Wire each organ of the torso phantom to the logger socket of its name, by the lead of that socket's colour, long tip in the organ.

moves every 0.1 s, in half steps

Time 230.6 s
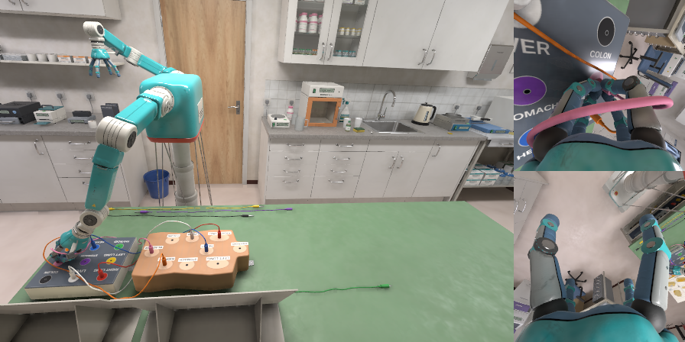C528 R290543598500600500509500400126t500427623i572500623m500572623r428500623e306521659 L336672394438576479476456413002t500512620i505500622m500496621r487500622e391565426

L503526500
L504528501
L504522501
hold
hold
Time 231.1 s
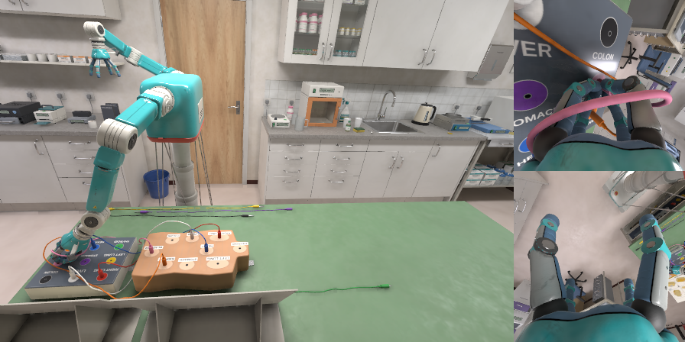C528 R290543598500600500509500400126t500427623i572500623m500572623r428500623e306522659 L336674394437575478477455414002t500512620i505500622m500496621r486500622e391568426

hold
L502510501t500475480i463500458m500535460r538500463
L500500503t500486491i479500480m500519482r525500482
L499498502t500502501i504500498m500494499r503500498
L500498503t500508503i515500501m500484502r494500501
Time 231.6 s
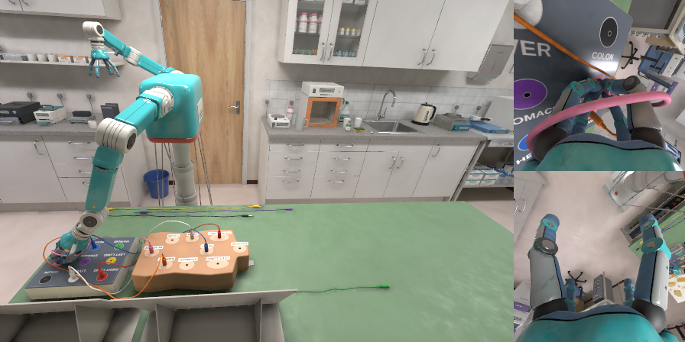C528 R290543597500600500509500400126t500427623i572500623m500572623r428500623e306522659 L335674394438576479476456413003t500512620i505500621m500496620r486500622e391566426

L500498503t500509503r493500501
L499496502t500508503r494500501
Lr497500501
L503496500t500501500i505500501m500497501
L507488501t500498500i505500502r501500500
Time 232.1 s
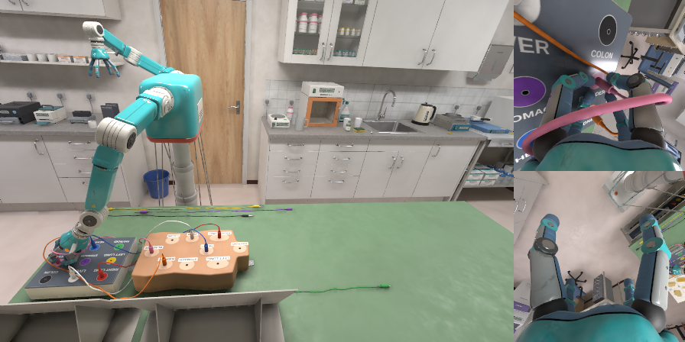C528 R290543597500600500509500400126t500427623i572500623m500572623r428500623e306521659 L335673394438576479476456413028t500522624i518500622m500481623r479500623e391566426

L515478504501500498500
L521462512503502497500t500498499i501500500
L526446522505504497500t500499499i499500500
L522432545511510499500
L517424567516514503500i499500500
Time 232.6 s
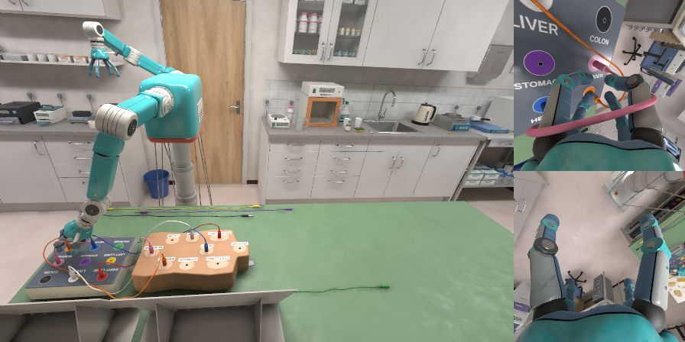C528 R290543597500600500509500400126t500427623i572500623m500572623r428500623e306521659 L340664398440578483473460412026t500519623i521500623m500480623r480500623e395553425

L510424581520518504500
L512432591523522504500
L542450584525520495500
L576466571524518484500
L595474561523518475500
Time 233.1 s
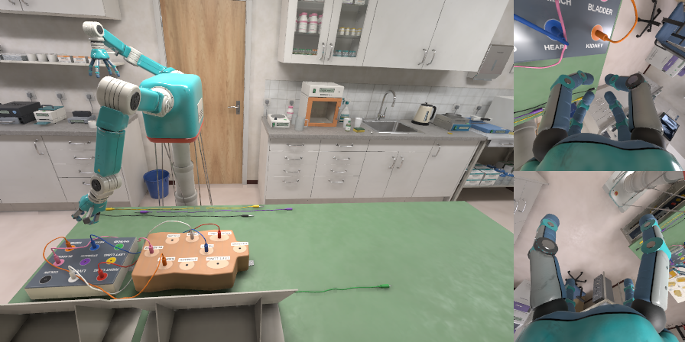C528 R290543597500600500509500400126t500427623i572500623m500572623r428500623e306521659 L349647422442581511456481412027t500520623i520500623m500480623r480500623e399534429

L602478556523518470500
L604480550524518465500
L601484548524518462500
L598484545522518458500
L596484544520520457500
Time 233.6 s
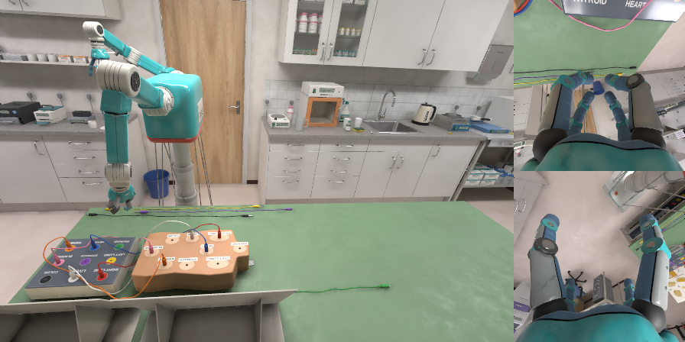C528 R290543597500600500509500400126t500427623i572500623m500572623r428500623e306521659 L377642437474589537442516420027t500520623i520500623m500480623r480500623e398523433

L596484544519520456500
L595486545516520453500
L595488545513522451500
L593492544511522452500e485508496
L593496544509524452500e492518491
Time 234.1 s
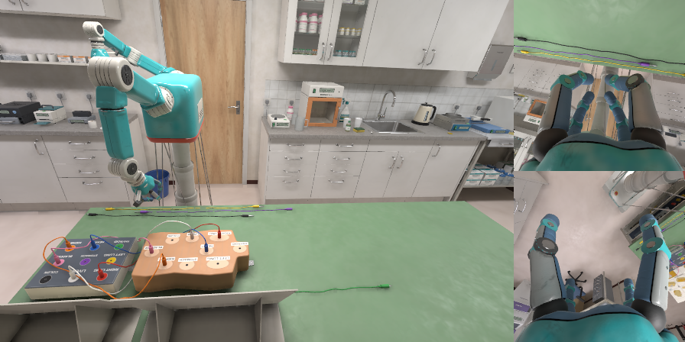C528 R290543597500600500509500400126t500427623i572500623m500572623r428500623e306521659 L401639448516585550443549434027t500520623i520500623m500480623r480500623e393521434

L595500545506526453500
L598504545503528456500
L599508547501528459500
L601512548495528465500
L602518546492528470500
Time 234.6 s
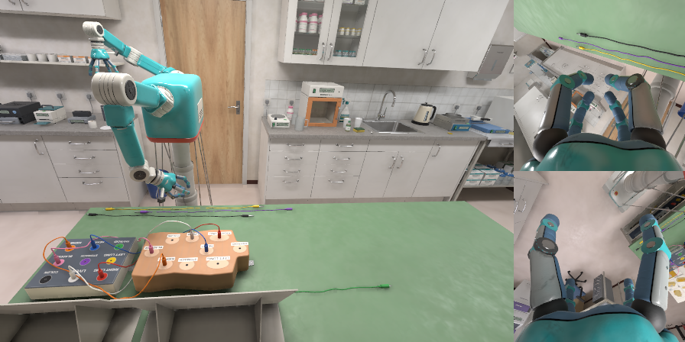C528 R290543597500600500509500400126t500427623i572500623m500572623r428500623e306521659 L432640463563566542456574450027t500520623i520500623m500480623r480500623e397533429

L602522546488524477500
L604526548486520483500
L605526549482516487500
L605526549479510490500
L604526550477506496500
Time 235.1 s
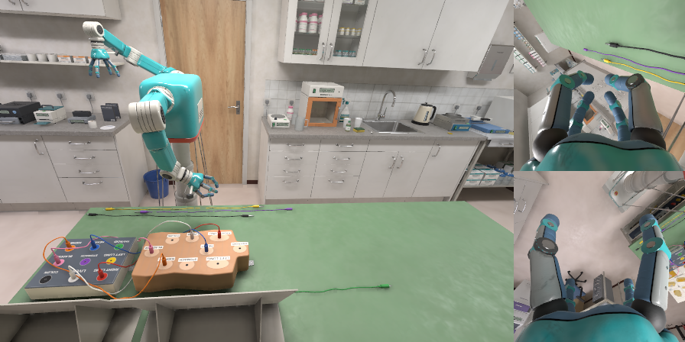C528 R290543597500600500509500400126t500427623i572500623m500572623r428500623e306521659 L458646475578558524460576448027t500520623i520500623m500480623r480500623e419552429

L605528549476502501500e579554530
L604532548475498502500e573554535
L599538547475498502500e570556541
L583546541476498506500e567554545
L562554531479500509500
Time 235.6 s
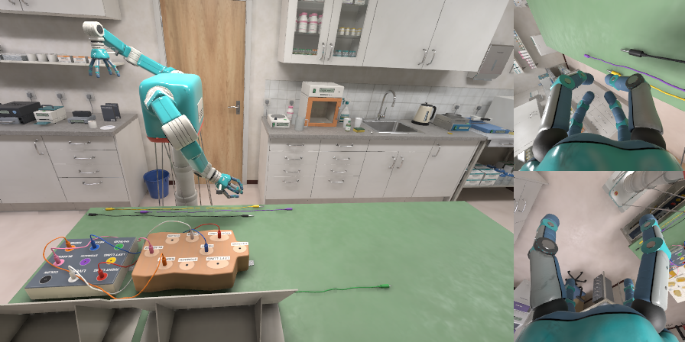C528 R290543597500600500509500400126t500427623i572500623m500572623r428500623e306521659 L488657489578562509460561432027t500520623i520500623m500480623r480500623e439567439

L536548517485500508500
L515538504491500505500
L503522500
hold
L498498499
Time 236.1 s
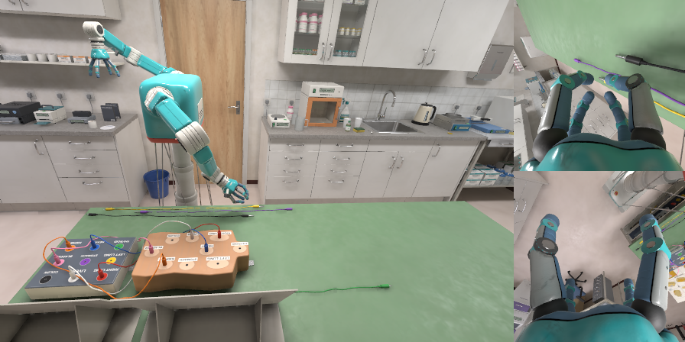C528 R290543597500600500509500400126t500427623i572500623m500572623r428500623e306522659 L493665492576565504457554427027t500520623i520500623m500480623r480500623e446573445

hold
hold
hold
L502514494t500501500i501500500
L506532490500498500500
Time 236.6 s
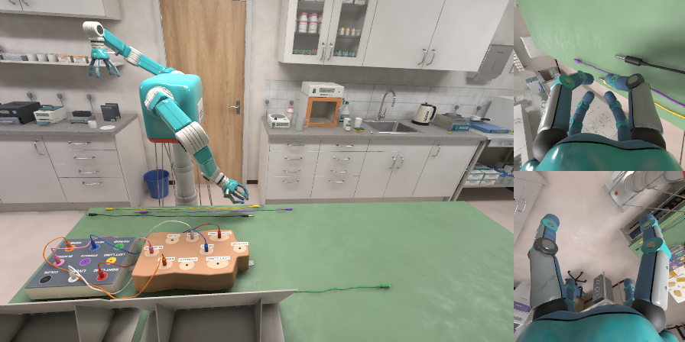C528 R290543597500600500509500400126t500427623i572500623m500572623r428500623e306522659 L493667491576565504457554427027t500520623i520500623m500480623r480500623e446573445

L509550486500496500500
L508562484499494502500
L507560485
L505552488500498500500
L502538494
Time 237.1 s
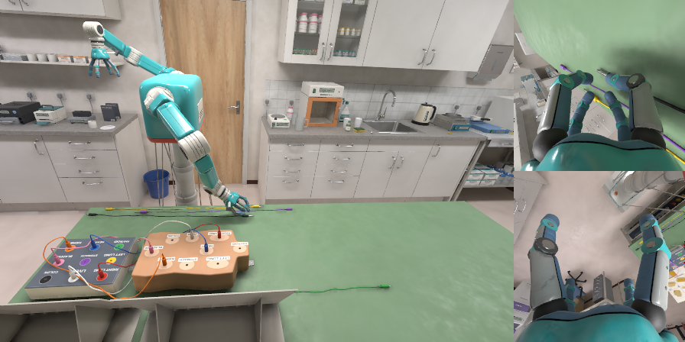C528 R290543597500600500509500400126t500427623i572500623m500572623r428500623e306522659 L495682488575566506460553425028t500521623i521500623m500480623r480500623e446583449

L501526498
L500516500
L500510500t500496500i495500500m500504500r505500500
L500508500i494500500m500505500
L497508500t500499501m500505500r502500501
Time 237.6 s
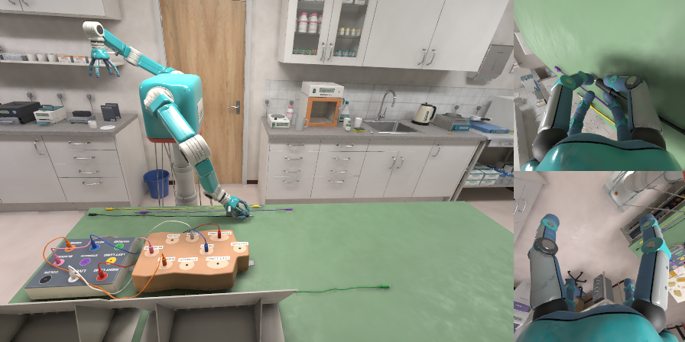C528 R290543598500600500509500400126t500427623i572500623m500572623r428500623e306522659 L495686487575565506460553425021t500517622i518500624m500482623r484500623e445587451

Lt500503501i494500500m500506500r498500501
L497508500i494500500m500506500r498500500
Li494500500m500506500
Li494500499m500506499
L496508499i493500499m500506499
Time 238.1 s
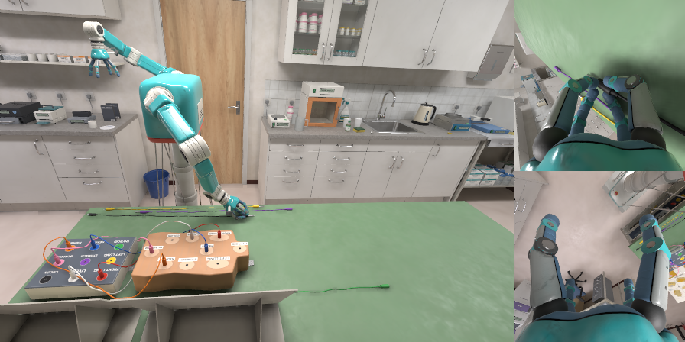C528 R290543598500600500509500400126t500427623i572500623m500572623r428500623e306522659 L495686487576565506460554425014t500517622i510500624m500490623r484500622e445587451

Lm500506500
Li494500500m500505500
Lt500496499i490500495m500509495r507500497
Lt500482490i472500477m500528477r526500483
Lt500472479i461500455m500539456r539500465
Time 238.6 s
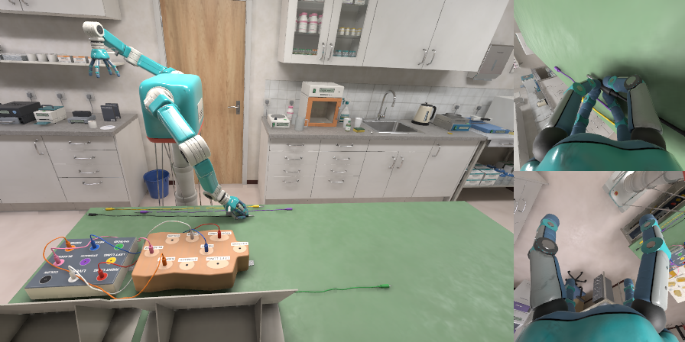C528 R290543598500600500509500400126t500427623i572500623m500572623r428500623e306522659 L495687487576565506460554425008t500516622i506500624m500494623r485500622e445587451

Lt500469475i459500448m500540450r541500459
Lt500471476i460500450m500539452r540500460
Lm500538454
Lt500473478i461500452r540500459
hold
hold
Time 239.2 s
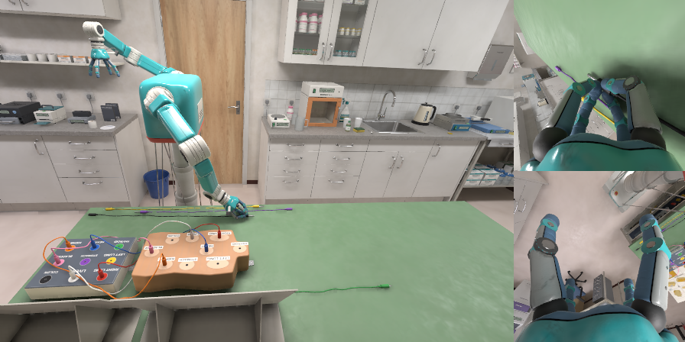C528 R290543598500600500509500400126t500427623i572500623m500572623r428500623e306522659 L495686487576564507461554425003t500513620i505500622m500496621r486500622e445587451

hold
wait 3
L496502499
L494494498
L493482499e492488488
L494468501t500475480i462500456m500536458r539500463e493478484
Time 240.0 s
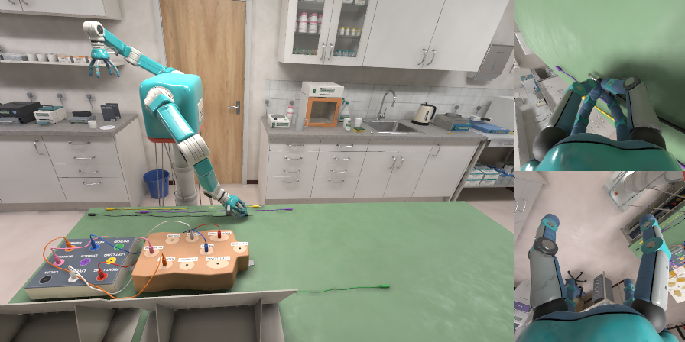C528 R290542597500600500509500400126t500427623i572500623m500572623r428500623e306521659 L494684487575566506460553426003t500513620i505500622m500496621r486500622e445586450

L494464501t500479486i466500466m500532468r534500472
L497466500t500481487i468500469m500530471r532500475
L500478500
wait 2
L500498500
hold
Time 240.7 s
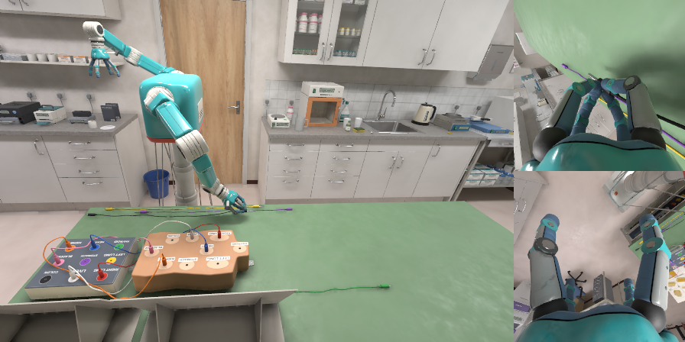C528 R290543597500600500509500400126t500427623i572500623m500572623r428500623e306521659 L493679487575566506460553425003t500513620i505500622m500496621r486500622e444581447

L498490499503500500500
L496472499506500499500
L493448499514498493500
L487426497524496481500
L483412489533492470500
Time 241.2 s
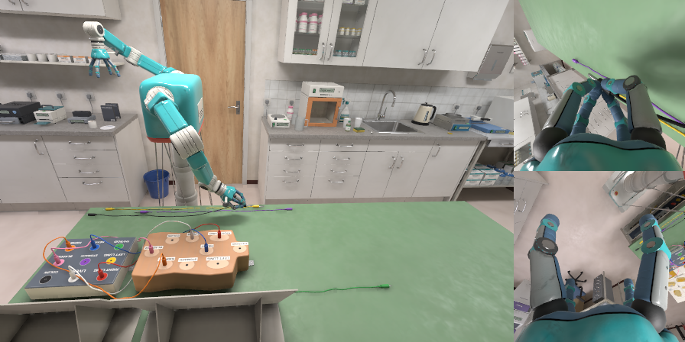C528 R290543598500600500509500400126t500427623i572500623m500572623r428500623e306521659 L491668487579559514465563431003t500513620i505500622m500496621r486500622e439575441

L480404478537484465500t500480485i466500466m500532468r534500472
L479406466535476464500t500477483i463500461m500534463r537500467
L476416454530466468500t500474480i461500455m500537457r539500462
L475428443519456474500t500473478i461500451m500537454r540500459e463448479
L473444433508446484500
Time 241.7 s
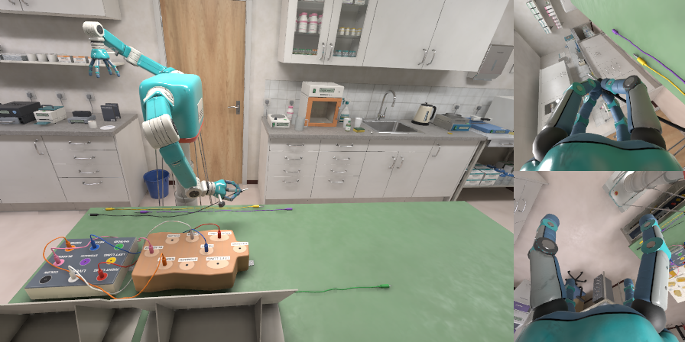C528 R290543597500600500509500400126t500427623i572500623m500572623r428500623e306521659 L486646478585530544498585447003t500513620i505500622m500496621r486500622e424561431

L474458429498438493500
L475472427486436507500t500474479i461500454m500537456r539500461
L475478430477440518500t500478484i465500464m500533466r535500470
L473482436473446527500e493468499
L471484442468452536500t500481488i468500470m500530472r532500475e488470498
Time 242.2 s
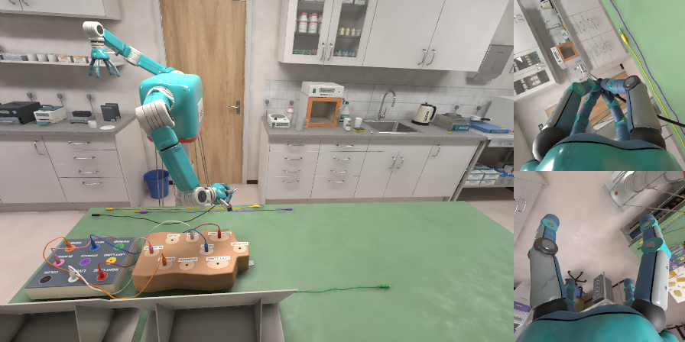C528 R290543597500600500509500400126t500427623i572500623m500572623r428500623e306521659 L478638459548539579524580445003t500513620i505500622m500496621r486500622e421551430

L465484445461458540500e486468498
L463484448458462541500t500478485i465500464m500533466r535500470e487470500
L459484453454468542500t500480485i466500466m500532468r534500472e487472500
L455484457450474541500t500477482i463500460m500534463r537500467e478474498
L450486460445476538500t500474479i461500454m500537457r539500461e471476497
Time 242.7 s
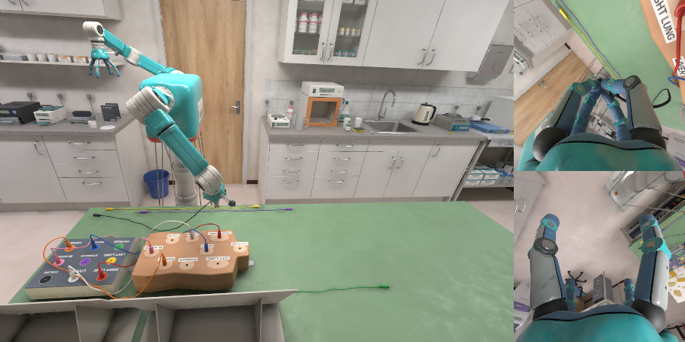C528 R290543597500600500509500400126t500427623i572500623m500572623r428500623e306521659 L465634443496580560518560422003t500513620i505500622m500496621r486500622e417542430

L446486462443478533500t500473478i461500452m500537454r540500459e473476498
L444486467440478528500e470476498
L440488468436478520500e466474500
L436488470434478513500
L434488473434478507500t500476481i463500458m500535460r538500464
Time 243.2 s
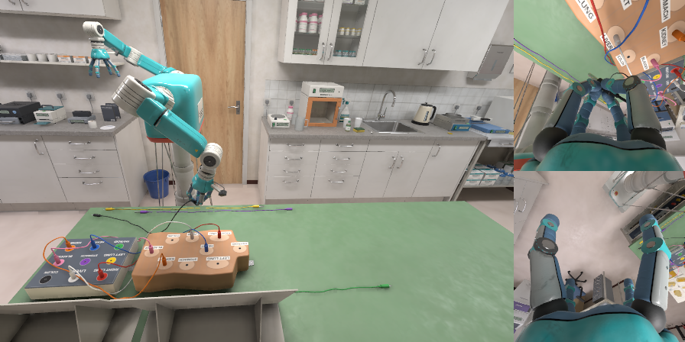C528 R290543597500600500509500400126t500427623i572500623m500572623r428500623e306522659 L449631432470595505526513404003t500513620i505500622m500496621r486500622e407535430

L427490472436480501500t500473478i461500452m500537454r540500459
L419500469437480497500
L416518466440480497500t500476481i463500458m500535460r538500464
L428542471452480499500t500473478i461500452m500537454r540500459
L462578484470480501500t500476482i463500459m500535462r537500466
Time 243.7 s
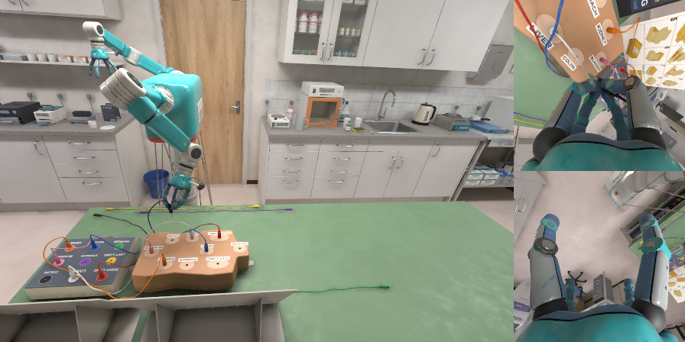C528 R290543598500600500509500400126t500427623i572500623m500572623r428500623e306521659 L429633424475584452541465416003t500513620i505500622m500496621r486500622e402532430

L490596494482482506500t500481487i468500469m500530471r532500474
L501586498492488509500t500480486i466500467m500532469r534500473
L503562500497494510500i466500466m500532468r534500472
L500540500499498507500t500481487i467500469m500530471r532500475
L500524500499498504500
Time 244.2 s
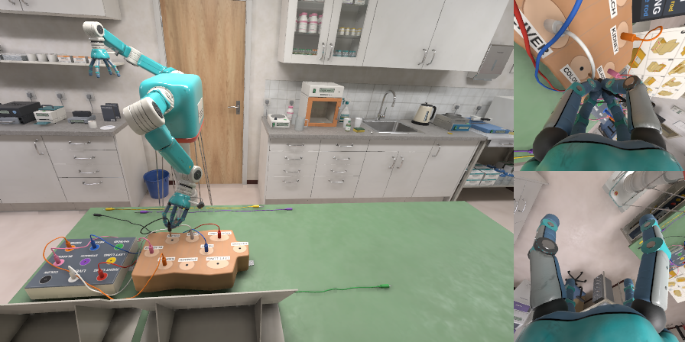C528 R290543597500600500509500400126t500427623i572500623m500572623r428500623e306521659 L426654422476576440553459426003t500513620i505500622m500496621r486500622e415551428

hold
L503500500
hold
hold
hold
